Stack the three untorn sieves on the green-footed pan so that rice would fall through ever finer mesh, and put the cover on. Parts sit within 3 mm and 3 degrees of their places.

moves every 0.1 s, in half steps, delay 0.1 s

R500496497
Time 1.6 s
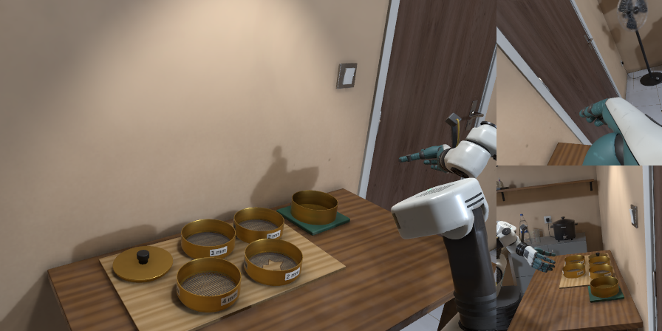C521 R623594528442540571578502563096t515488623i521606624m504606625r487607622l472604602e699597445

E494510
E481535
E466564
E455584
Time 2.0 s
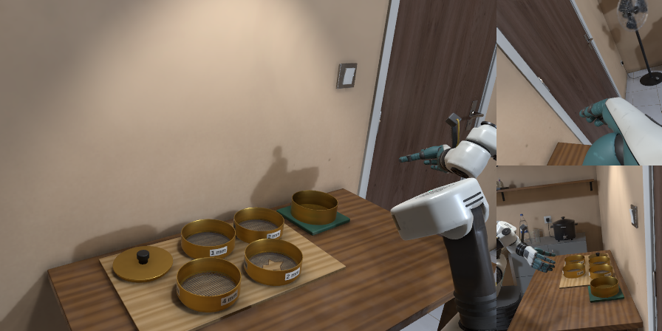C521 R623594528442540571578502563096t515488623i521606624m504606625r487607622l472604602e699597445

E456582
E468559
hold
hold
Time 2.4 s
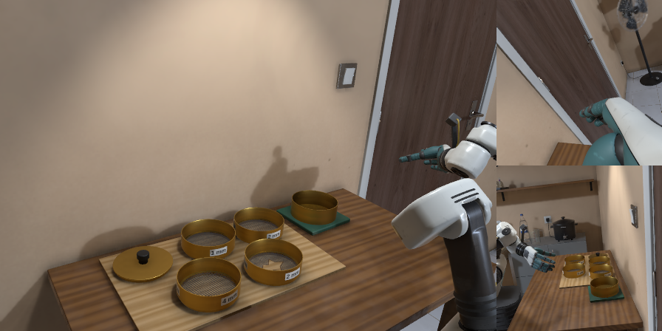C521 R623594528442540571578502563096t515488623i521606624m504606625r487607622l472604602e699597445

hold
hold
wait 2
R497494496
R498488495
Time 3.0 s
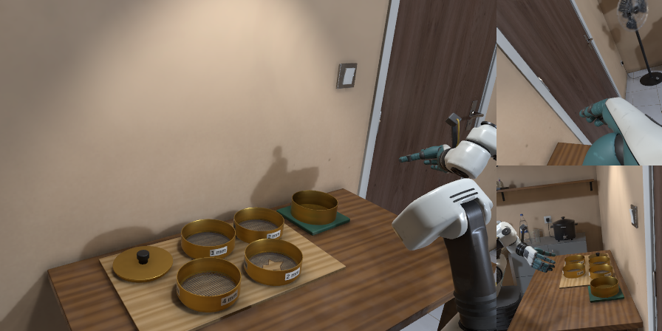C521 R623594528442540571578502563096t515488623i521606624m504606625r487607622l472604602e699597445

R501478494502500501500e504488502
R503466495e506474501
R504454493e506452497
R501450494500500500500e503434490
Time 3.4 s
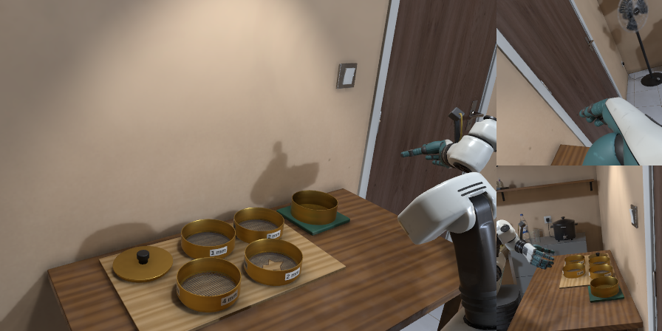C521 R624588527441539571578502563096t515488623i521606624m504606625r487607622l472604602e700589443

R500442496e499422484
R499446497500500500500e498426486
R499450497e500434491
R499454497e501438494
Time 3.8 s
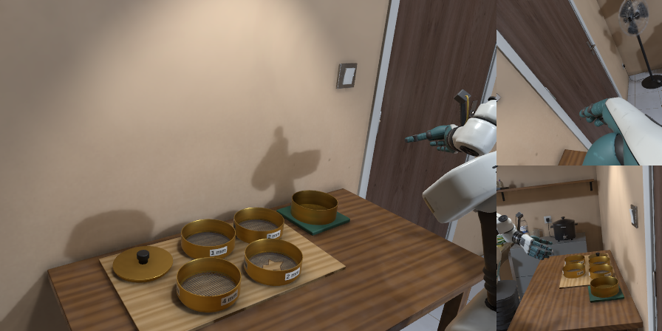C521 R624576527441539571578502563096t515488623i521606624m504606625r487607622l472604602e700572439

R499456497e500438496
R497454496e498436495
R497452496e497436492
R497458496e499444497
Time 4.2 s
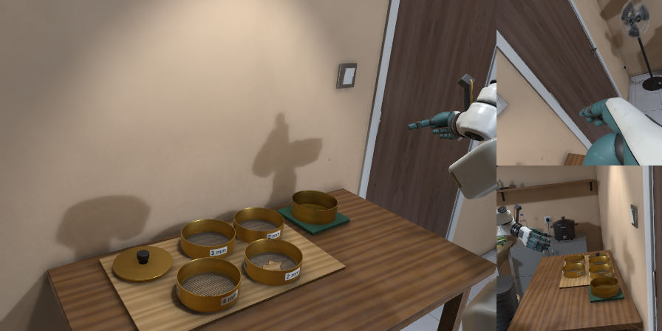C521 R624567527441539571578502563096t515488623i521606624m504606625r487607622l472604602e699557436

R499458497e499444497
R498456499e497442496
R498456499e497442496
R497456496e497444496
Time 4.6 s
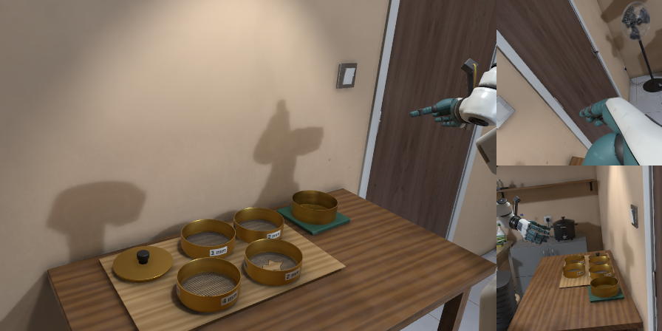C521 R624559527441539571578502563096t515488623i521606624m504606625r487607622l472604602e698544434

R499456497e497444496
R499454497e497444496
R498454499e496444496
R496456498e495446497
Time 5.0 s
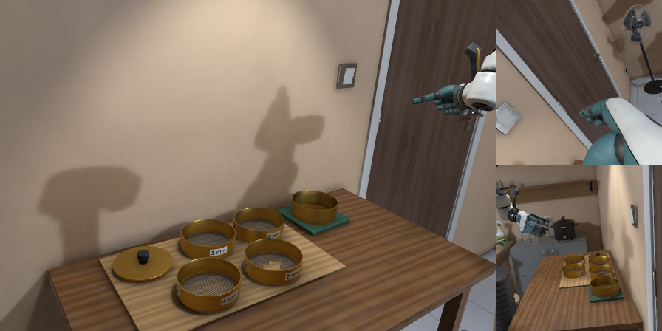C521 R624550527441539571578502563096t515488623i521606624m504606625r487607622l472604602e696530432

R496458498e496448498
R498458499e496448498
R498460499498500499500e497450501
R496470498e498454504
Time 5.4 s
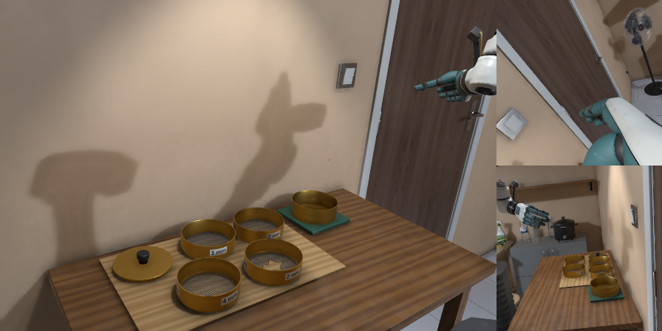C521 R623542528441539571578502563096t515488623i521606624m504606625r487607622l472604602e694518431

R496480498e499470506
R496490498501500498500
hold
hold
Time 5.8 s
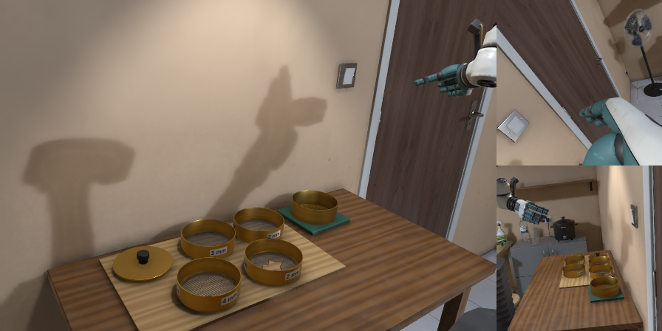C521 R623541528442540571578502563096t515488623i521606624m504606625r487607622l472604602e693513432

hold
hold
hold
B498501507
B496502520
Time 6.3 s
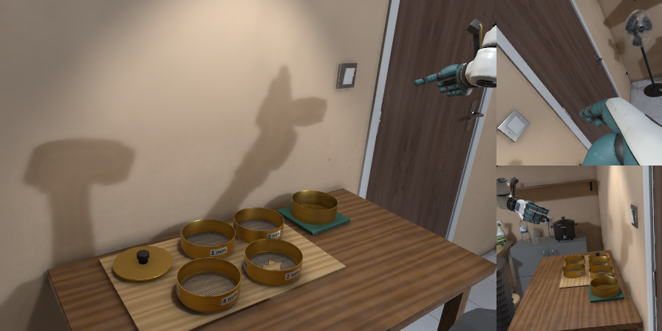C521 R623540528442540571578502563096t515488623i521606624m504606625r487607622l472604602e693513432

B493503536
B489503549
B487504560
B485505567
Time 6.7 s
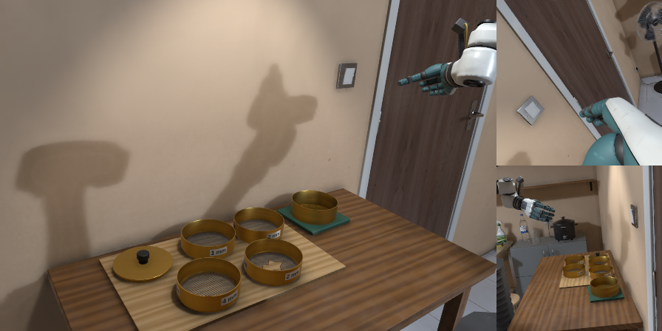C521 R604540523434540563570501572096t515488623i521606624m504606625r487607622l472604602e683513437

B485505571
R500496497 B485505570
B486504566
B487504559
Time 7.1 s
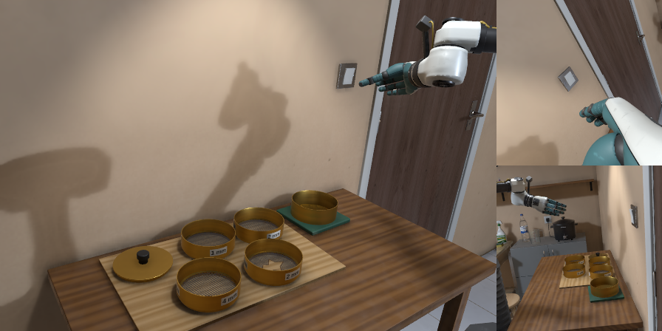C521 R573540510422540548553501585096t515488623i521606624m504606625r487607622l472604602e668513442

B489504549
B493503534
B496501520
hold
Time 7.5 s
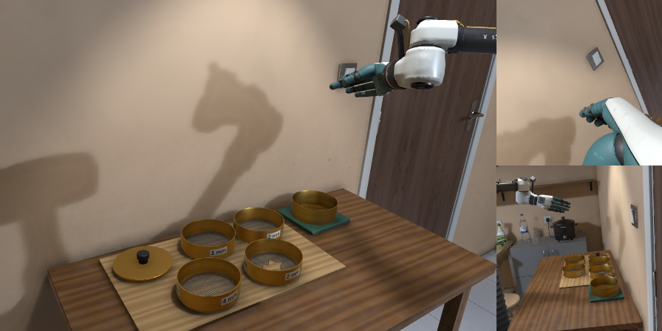C521 R555540498416540538542501591096t515488623i521606624m504606625r487607622l472604602e660513443

hold
hold
hold
hold
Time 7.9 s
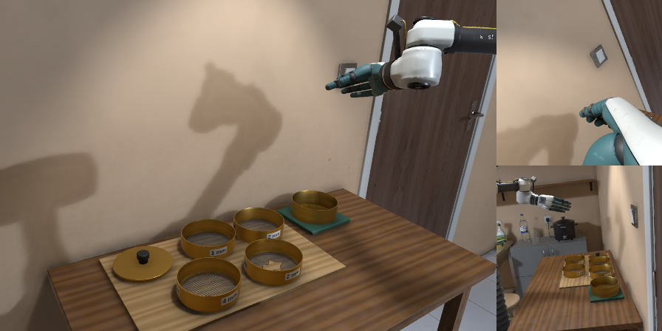C521 R554540498416540537541502591096t515488623i521606624m504606625r487607622l472604602e660513443

R498504501494504502500t500510501i500490501m500489500r500489500l500492504
R499516508485510504500t500512501i500488501m500488500r500488500l500491505
R495532516472520506500t500512501i500486501m500488500r500489500
R492548519460528510500t500512500i500489500m500488500r500489500l501493503
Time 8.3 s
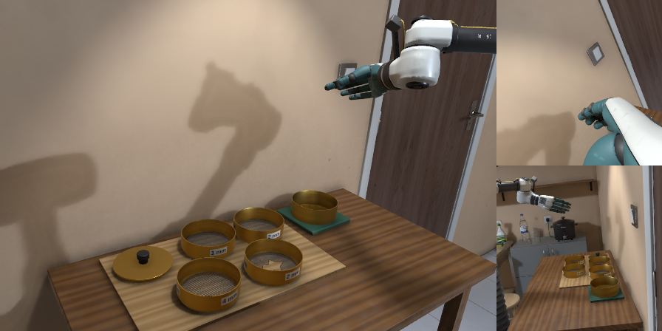C521 R554543500417541538545509589083t515498624i521595625m504596625r488596622l472597606e656512444

R485562514450532513500t500513500i500488500m500488500r500488500l501491503
R483572508444536515500t500512500i500490500m500488500r500488500l501490502
R480576497443538518500t500512500i500489500m500488500r500488500l500487501
R478578487442538519500t500511500i500488500m500488500r500488500l500488500
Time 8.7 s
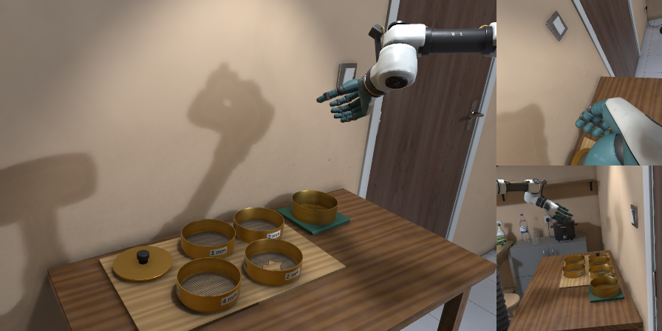C521 R551557503423548542562544565055t515512624i521582626m504582625r488583622l473586609e644511446

R473580478438536521500t500509500i500493500m500490500r500490500l500489500
R472582469437536523500t500502500i500494500m500495500r500495500l500496500
R471578464438538524500t500502500m500497500r500497500l500497500
R472574459436540525500
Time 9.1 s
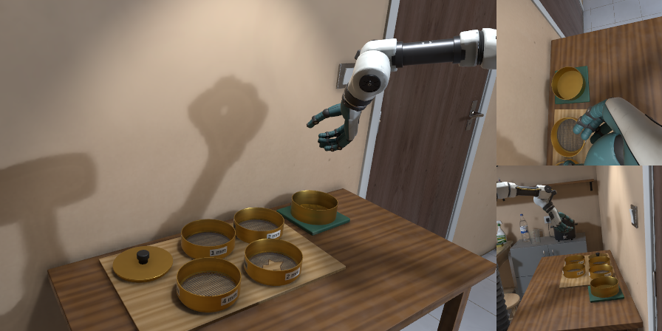C521 R545575498426555540565573520036t515520625i521572626m504571625r488572622l473575609e635515450

R470570457435540526500t501513497i500492498m500496499l500498500
R472564456434540529500t500505499i500497499m500498499
R473554458433542531500t499500500i500501500m500501500
R477546462433544531500t499495502
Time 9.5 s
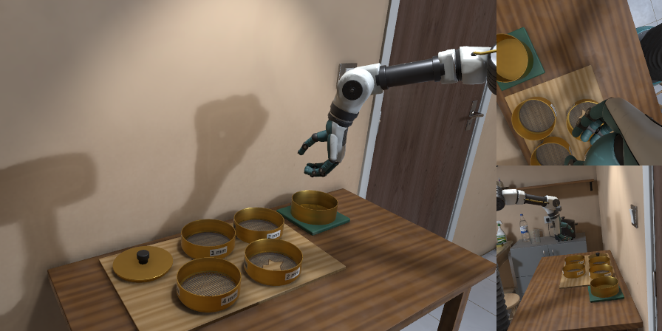C521 R539591490427558536547581465024t516528623i521566624m504568625r488571622l473573609e632524457

R478536471436546531500
R482530476436546531500t500499500
R485524484436548531500
R488518491438548531500
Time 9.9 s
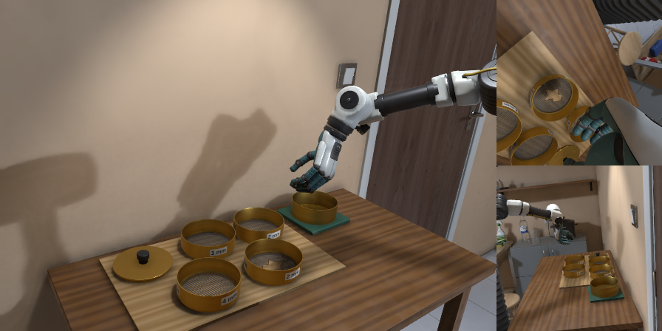C521 R534599485426559533511559420032t515523625i521570625m504571625r488571622l473573609e637535464

R494512499438550531500
R499510506440550530500
R502508513439550528500
R505510516439552528500
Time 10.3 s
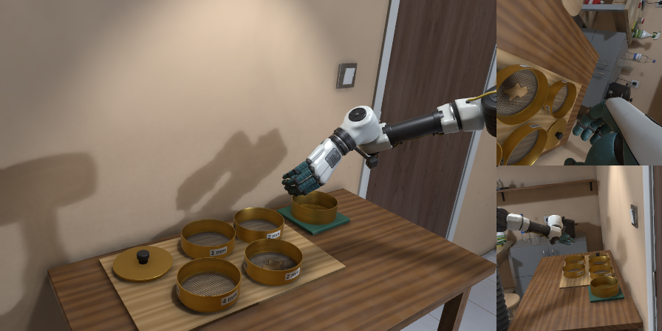C521 R533602486426558534470517406032t515523624i521570625m504571625r488571622l473573609e647550469

R508512521439552528500
R511514524439554528500
R510518523438552527500
R507520520438552527500
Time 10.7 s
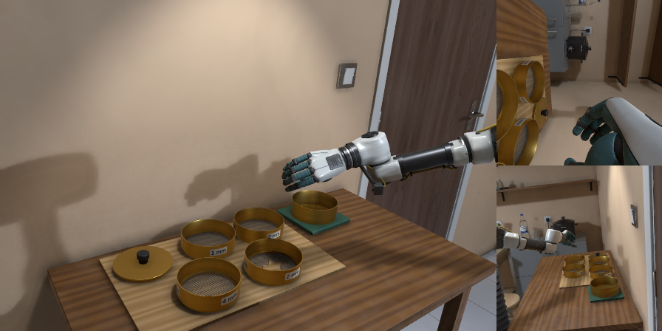C521 R534606491428560536438468428032t515523624i521570625m504571625r488571622l473573609e658572469

R504522515441548524500
R497522512445546524500
R486522508448542521500
R477522502453540520500
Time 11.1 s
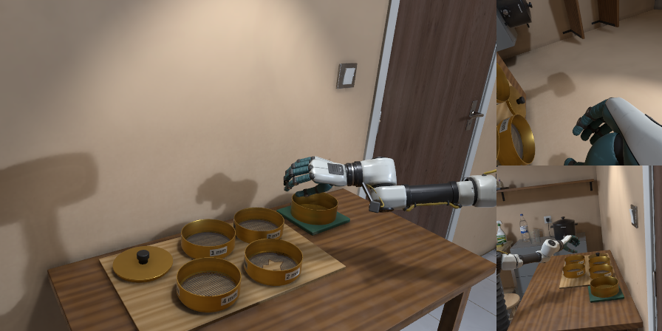C521 R534611495430562534429434474032t515523624i521570625m504571625r488571622l473573609e661603462

R466522501458536517500
R456522501458536514500
R446520498463534510500
R436522495468534504500
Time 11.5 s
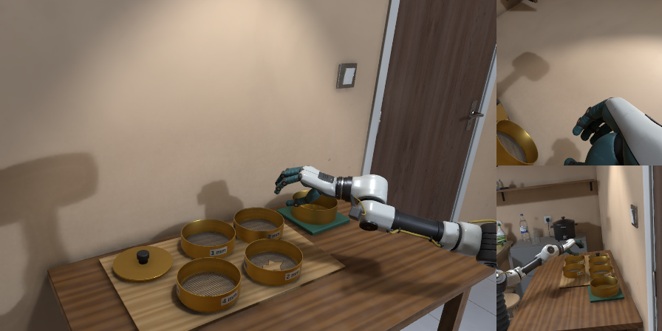C521 R527617496431565532436425515032t515523624i521570625m504571625r488571622l473573609e644629448

R426528491470534497500
R416534488471534492500
R409540479475534484500
R407544470480532477500
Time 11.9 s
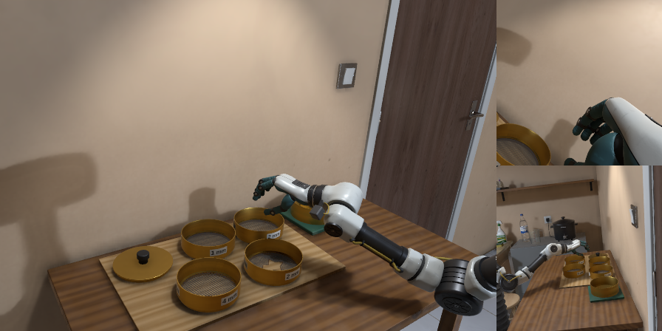C521 R511624494441574532442433546032t515523624i521570625m504571625r488571622l473573609e612639430

R415544464488526474500
R428542464495518476500
R446534471500512483500
R460528477502508489500
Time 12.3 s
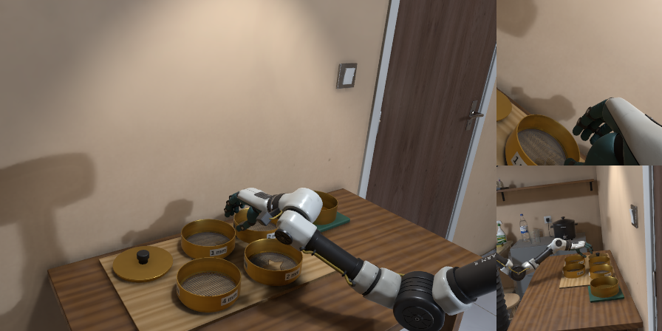C521 R494634488460585534440448561032t515523624i521570625m504571625r488571622l473573609e591634417

R472520483502506493500
R480514487
hold
R499498496
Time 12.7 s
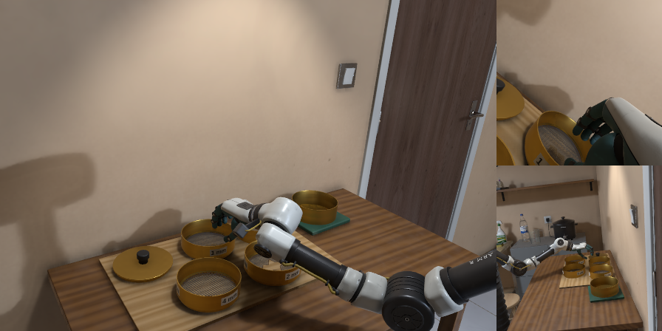C521 R488639485465586536440450562032t515523624i521570625m504571625r488571622l473573609e586632414

hold
hold
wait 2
R500494497
R502492496
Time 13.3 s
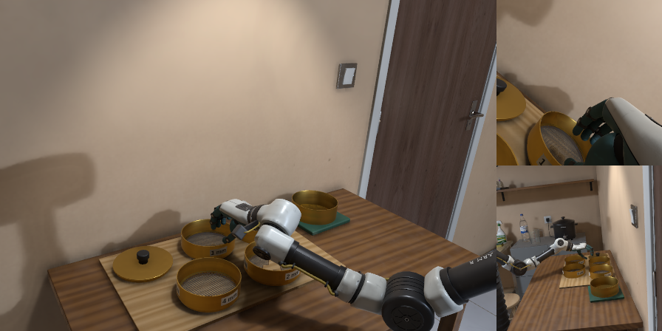C521 R488639485465586536440450562032t515523624i521570625m504571625r488571622l473573609e586632414

hold
hold
hold
R502516499
R503536500
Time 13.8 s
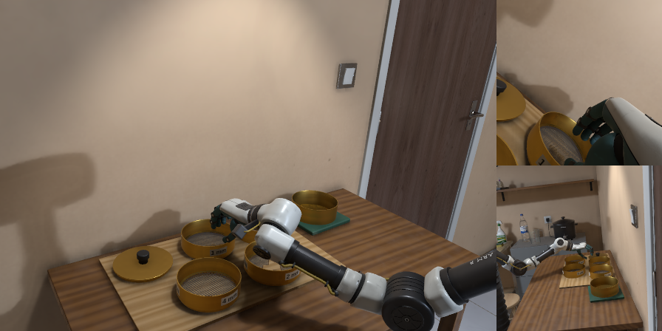C521 R488638484465586536440449562032t515523624i521570625m504571625r488571622l473573609e587632414

R506550501499500498500
R504548499
R503544498
R500536497t500504500i500495500m500495500r500495500l500496500
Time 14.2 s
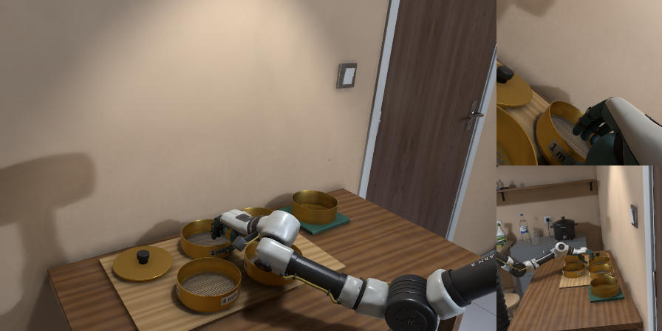C521 R489649485466587535440451563032t515523624i521570625m504571625r488571622l473573609e589634413

R502518496
R505504494t500504500i500495500m500495500r500495500l500495500
R507496492t500504500i500495500m500495500r500495500l500495500
R507496492i500495500m500495500r500495500l500495500
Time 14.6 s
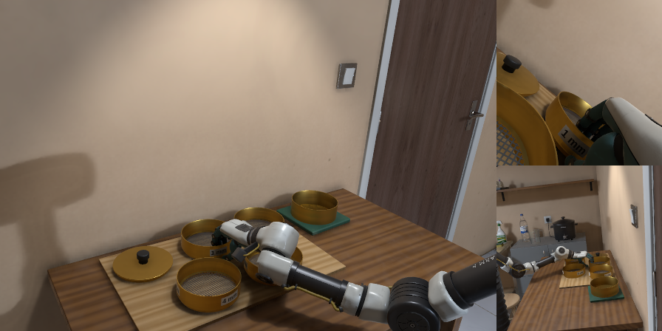C521 R489653484465587536440450563023t515527624i521565625m504566625r488566622l473568609e590635413

Rt500503500i500495500m500495500r500494500l500500499
Rt500503500i500494500m500495500r500494500l500501500
Rt500504500i500495500m500495500r500494500
Rt500504500i500494500m500495500r500494500
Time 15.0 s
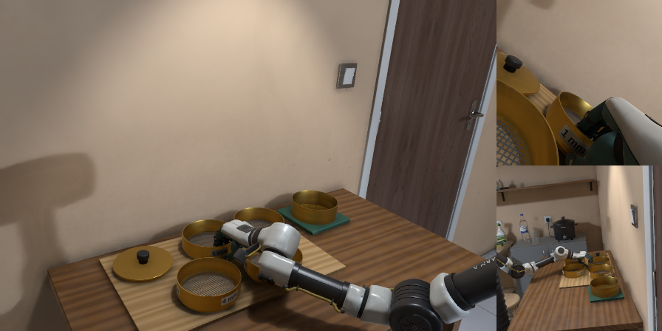C521 R490653484465587536440450563013t515531624i521558626m504559625r488559622l473568609e590636412

Rt500504500i500494500m500495500r500494500
Rt500504500i500499500m500495500r500495500
Rt500499500m500495500
Rt500505498i500494498m500500499r500496500l500499500
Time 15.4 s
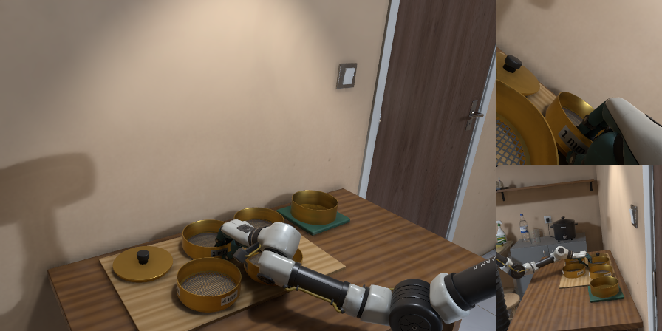C521 R490653484465587536440450563006t515533625i521556626m504553626r487552622l472568610e590635412

Rt501510496i499492497m500500498r500497499
hold
Rt501510497r501497498l500499500
Ri500496499
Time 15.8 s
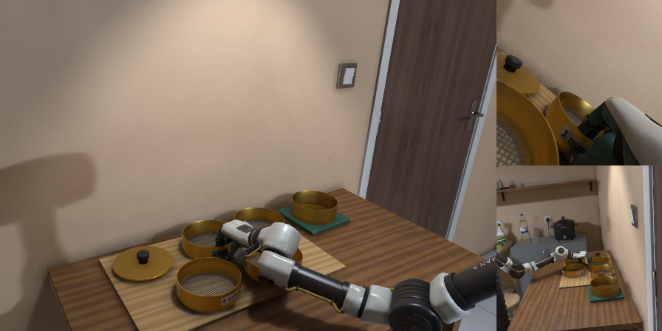C521 R490653484466587535440451563003t515535624i520552625m504553624r487551622l472567610e590635412

Rl501498500
hold
R503492498
R503482498
R502468499
